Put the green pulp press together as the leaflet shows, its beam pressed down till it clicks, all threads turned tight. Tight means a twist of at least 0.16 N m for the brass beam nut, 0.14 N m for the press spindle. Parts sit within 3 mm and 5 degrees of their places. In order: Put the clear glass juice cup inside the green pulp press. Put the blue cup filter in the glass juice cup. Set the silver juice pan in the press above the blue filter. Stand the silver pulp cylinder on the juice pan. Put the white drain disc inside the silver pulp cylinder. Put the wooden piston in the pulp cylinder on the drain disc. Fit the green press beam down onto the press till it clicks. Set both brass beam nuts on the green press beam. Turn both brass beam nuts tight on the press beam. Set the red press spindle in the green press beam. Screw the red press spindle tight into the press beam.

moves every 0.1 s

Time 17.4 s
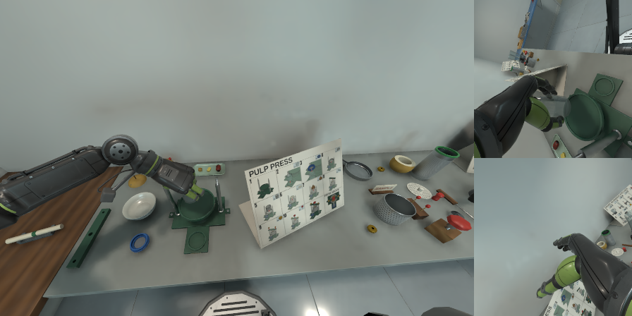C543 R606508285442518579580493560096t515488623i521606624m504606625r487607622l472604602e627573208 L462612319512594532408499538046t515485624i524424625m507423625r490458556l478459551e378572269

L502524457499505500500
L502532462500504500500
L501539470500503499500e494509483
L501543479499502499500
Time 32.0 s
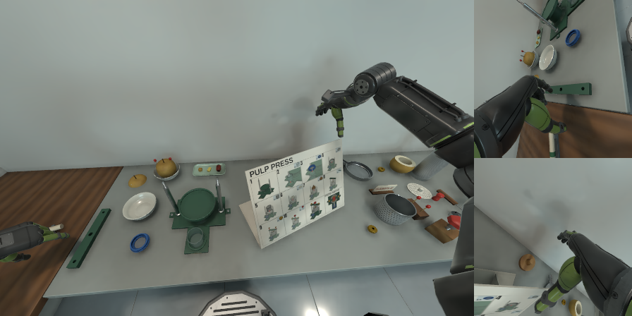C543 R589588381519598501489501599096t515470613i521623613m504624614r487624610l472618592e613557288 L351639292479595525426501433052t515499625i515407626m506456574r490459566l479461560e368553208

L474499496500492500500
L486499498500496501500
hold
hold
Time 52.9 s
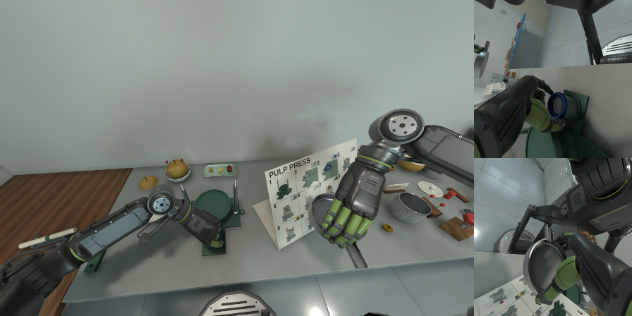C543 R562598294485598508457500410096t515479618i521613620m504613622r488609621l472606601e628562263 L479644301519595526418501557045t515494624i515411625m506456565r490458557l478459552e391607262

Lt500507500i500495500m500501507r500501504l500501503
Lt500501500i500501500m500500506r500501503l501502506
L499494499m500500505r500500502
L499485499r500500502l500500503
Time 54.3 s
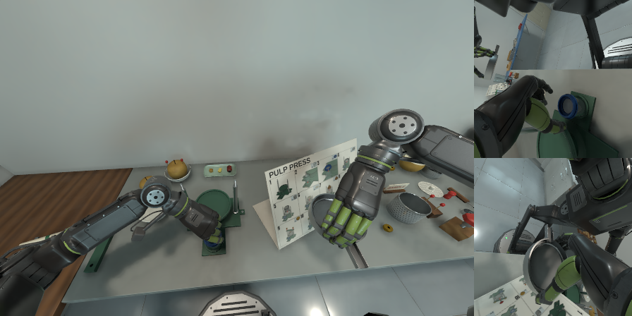C543 R562598294485598508457500410096t515479618i521613620m504613622r488609621l472606601e628561263 L478635301519595526418500557049t515497624i515410625m506457574r490460566l478461559e391604265

Rt499509502r500495501e500490499 Le500500501
hold
Re500491499 Le499500500
hold
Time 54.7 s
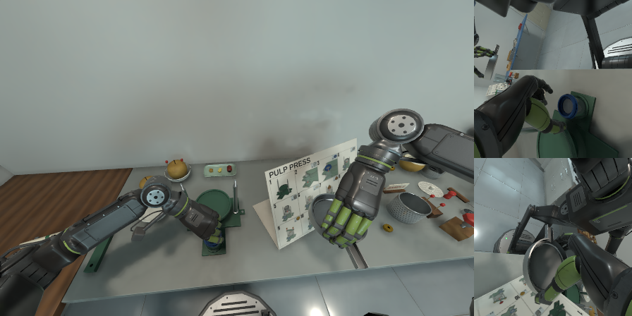C543 R562598294485599508457500410096t517480618i521614619m504613621r488609621l472606601e628557262 L478634301519595526418500557049t515497624i515410625m506457574r490460566l478461559e390604265

R499498499t496508503r501494502e499490499
Re500488498
R498498499
Ri500493503m500493502r501497501
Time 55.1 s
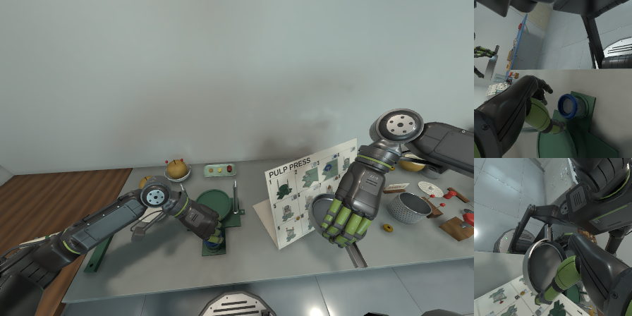C543 R562598294485599508457501410096t516478618i521613620m504612622r488608621l472606601e628553262 L478635301519595526418500557049t515497624i515410625m506457574r490460566l478461559e390604265

Re500497500
hold
hold
hold
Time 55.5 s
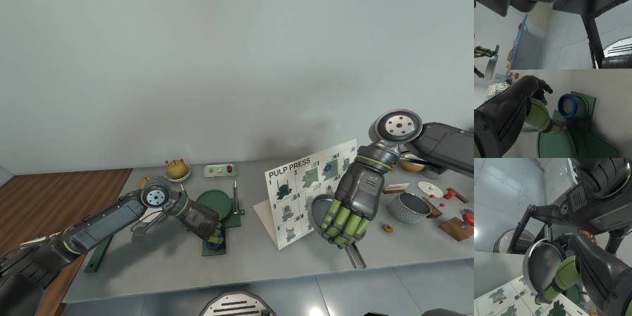C543 R562599294485598508457501410096t516479619i521613620m504613622r488609621l472606601e628553262 L478635301519595526418500557049t515497624i515410625m506457574r490460566l478461559e390604265

R499487499 L491492498500497500500
R498474499 L481484498500493500500
R492463501 L466484498501489499500
R485459504e491482516 L454488496501485499500
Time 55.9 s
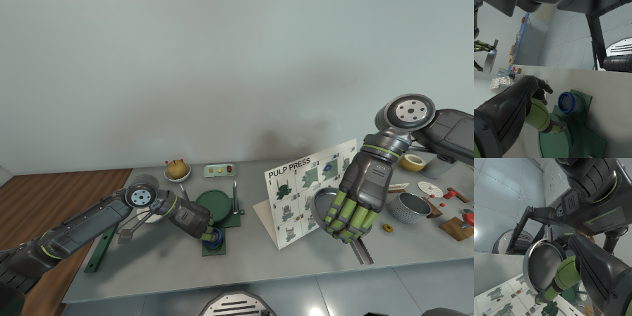C543 R561589294484598508457501410096t516479619i521613620m504613622r488609621l472606601e627550263 L470630300516595528413501549049t515497624i515410625m506457574r490460566l478461559e383599259

R472464509e484476526 L447490496500482500500
R462473514e477474534 L447492497500482500500
R456485517499499500500e473477537 L447494497500482500500
R453495518e469481538 L447494498501481501500
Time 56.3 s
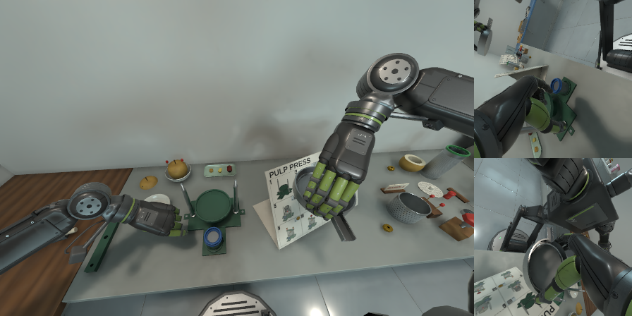C543 R546577301485599507458500409096t516479619i521613620m504613622r488609621l472606601e618540277 L447627300509594532403501523049t515497624i515410625m506457574r490460566l478461559e370583239

R453502518500499500500e467486536 L448494497501481501500
R454504518e464489535 L448493496501482500500
R455506517e463492532 L448493496500482500500
R454507517500499500500e462495530 L448494498500481500500
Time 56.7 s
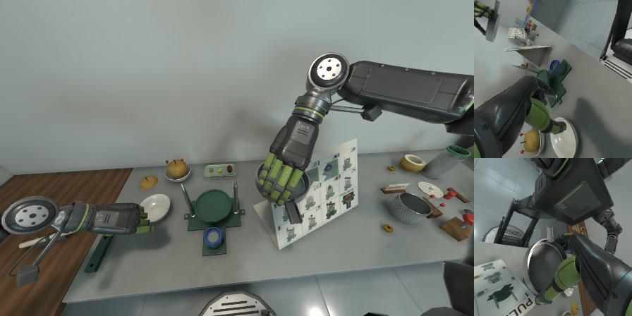C543 R525579309486599507458500409096t516479619i521613620m504613622r488609621l472606601e603534293 L424624298499594533400501495049t515497624i515410625m506457574r490460566l478461559e366555222

R454508518e458498529 L449494498501482500500
R454507518e458499525 L452493498501483501500
R455508518e458507524 L462494498500487501500
R456509518e456515524 L474496497500491500500
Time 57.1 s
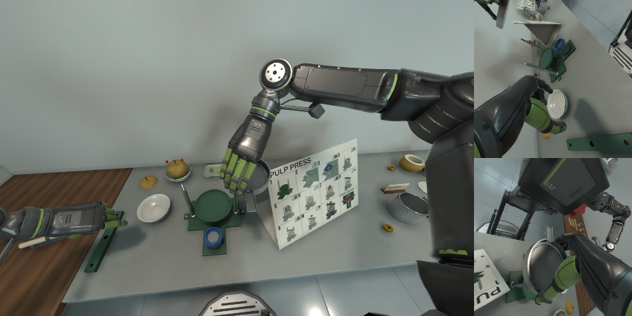C543 R505583318486599506459500409096t516479619i521613620m504613622r488609621l472606601e584535305 L404622298491594533404501471049t515497624i515410625m506457574r490460566l478461559e369540214

R458514517500499500500e456513519 L487498498500495500500
R460520516e456513515
R464528515e460516512
R470534512e466526511
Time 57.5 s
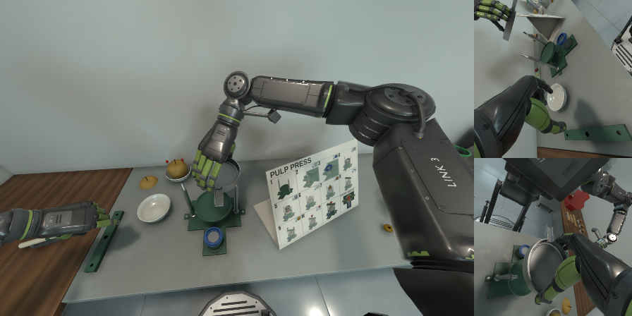C543 R488591324487599506460500408096t516479619i521613620m504613622r488609621l472606601e565541312 L400622298490594532406501467049t515497624i515410625m506457574r490460566l478461559e370539213

R478540509e474533509
R485545506e481533506
R492547504e486529504
R497548501500499500500e491526501
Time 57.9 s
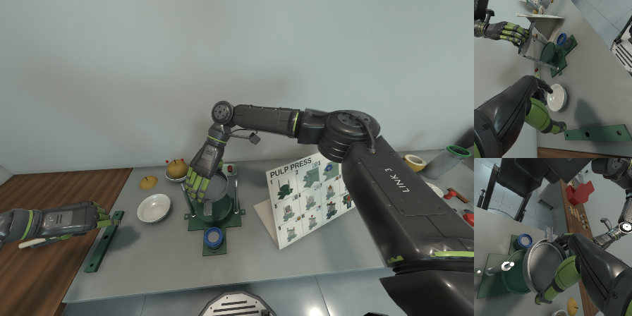C543 R479613328487599506461500408096t516479619i521613620m504613622r488609621l472606601e556555315 L400622298490594532406501467049t515497624i515410625m506457574r490460566l478461559e370539213

R500547500e492525500
R501545499e494525500 Le499504498
R501534499e495521499
R501524499e497515498
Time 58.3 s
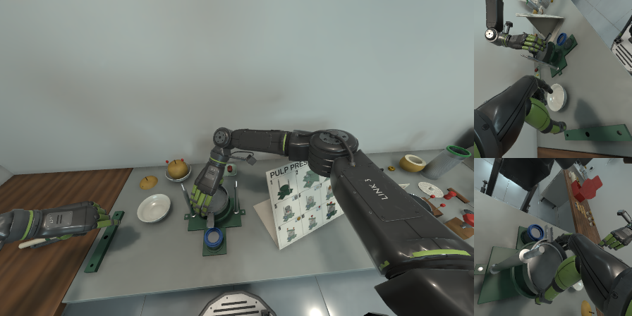C543 R478632328487599505462500408096t516479619i521613620m504613622r488609621l472606601e554566314 L400622298490594532406501467049t515497624i515410625m506457574r490460566l478461559e370539212

R501509499t497509502i499491503e498506499
R501502499e499501499
hold
R501498499
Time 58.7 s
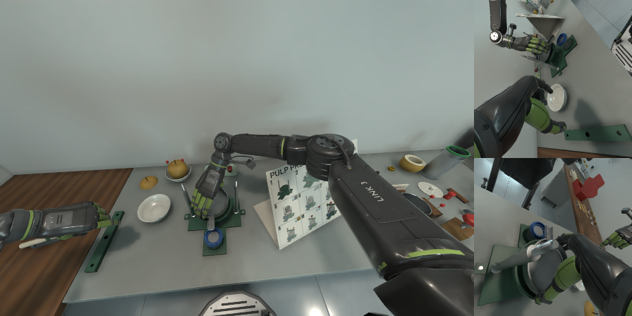C543 R478636328487599506462500408096t516479619i521613620m504613622r488609621l472606601e553568314 L400622298490594532406501467049t515497624i515410625m506457574r490460566l478461559e370539213

hold
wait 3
R502498499 L502498499
R503498499 L503498499
R503498499 L503498499
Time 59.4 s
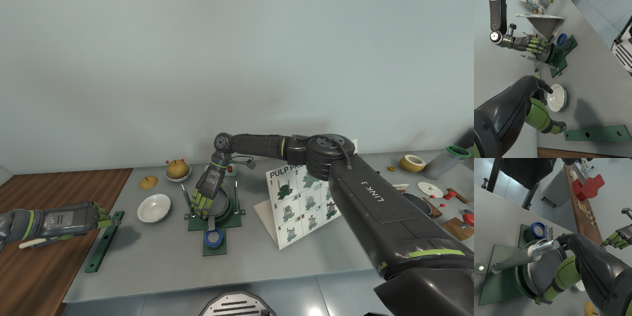C543 R479636328487599506462500408096t516479619i521613620m504613622r488609621l472606601e554568314 L401622298490594532406501467049t515497624i515410625m506457574r490460566l478461559e370539213

hold
hold
R502503499501501501500
R503507499
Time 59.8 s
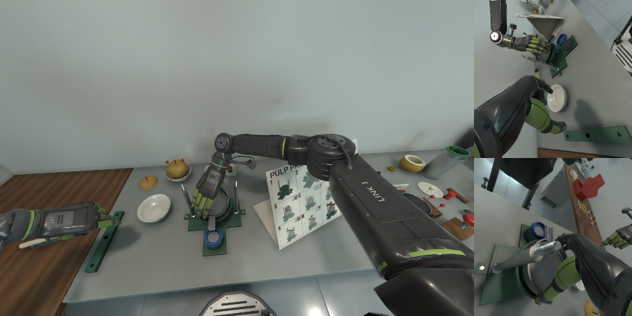C543 R479636328486599506461501408096t516479619i521613620m504613622r488609621l472606601e554568314 L401622298490594532406501467049t515497624i515410625m506457574r490460566l478461559e370539213

R503508499
R501506500
R500503499
hold
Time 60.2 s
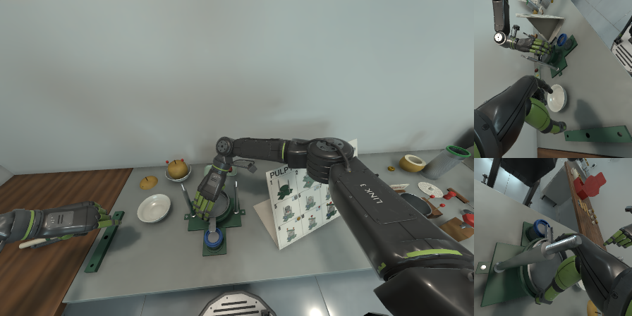C543 R479640328486599507461501408096t516479619i521613620m504613622r488609621l472606601e554570314 L401622298490594532406501467049t515497624i515410625m506457574r490460566l478461559e370539213

hold
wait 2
R502499499t496505502i500496502m500496501r500498501
Rt500499500i500500501m500500501r500500501
R501499499t500498499i500502499m500502499r500502499l500502498
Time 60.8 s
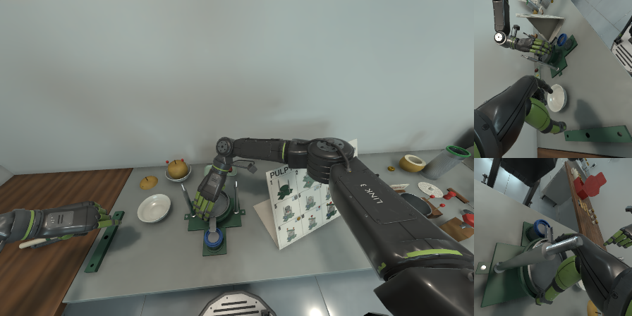C543 R479640328486599507461501408096t515478618i521615620m504614622r488610621l472606601e554570314 L401622298490594532406501467049t515497624i515410625m506457574r490460566l478461559e370539213

Rt501497498i500504497m500504497r500504497l500504497
Rt500494495i500506494m500508493r500511492l500509493
Rt499495496m500506495r500508494l500510492
Rt497498498i500502498r500508494
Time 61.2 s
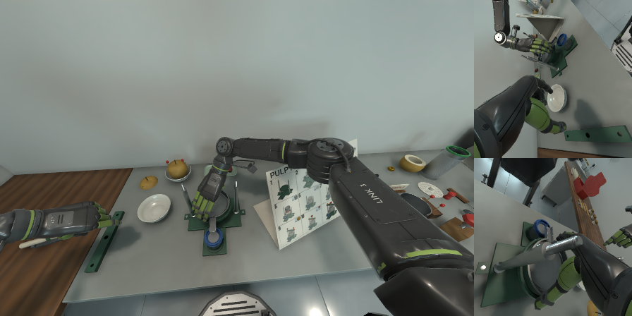C543 R479640328486599507461501408096t515473615i521619616m504620618r488617616l472613596e554570314 L401622298490594532406501467049t515497624i515410625m506457574r490460566l478461559e370539213

Rt500501500r500503497
R501494499
R501485499
R501480500m500499500e502488501
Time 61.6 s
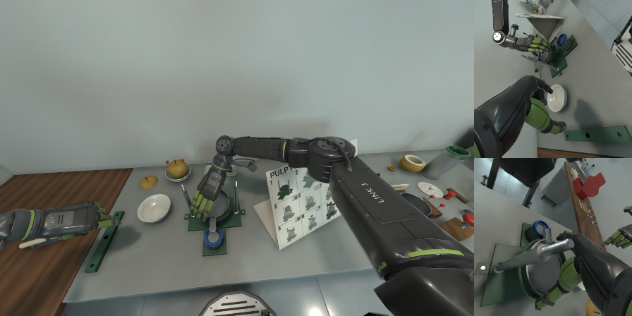C543 R479637328486599507461501408096t515473614i521620615m504621616r488621612l472618592e555569314 L401622298490594532406501467049t515497624i515410625m506457574r490460566l478461559e370539213

R501479499e501485501
R501484499e501490500
R501491499
hold
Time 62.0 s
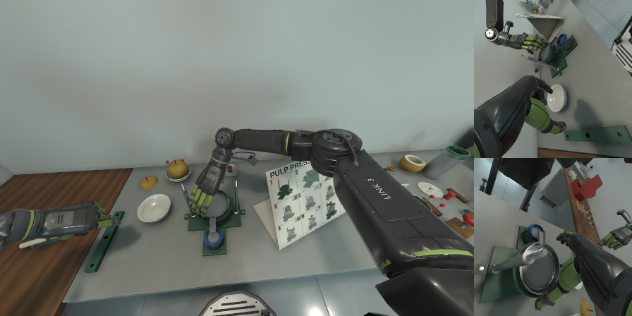C543 R479631328486599507461501408096t515473614i521620615m504621616r488621612l472618592e555564315 L401622298490594532406501467049t515497624i515410625m506457574r490460566l478461559e370539213

hold
hold
R501487499t500505503i500496503m500495503r500496503l500495504
R501474499
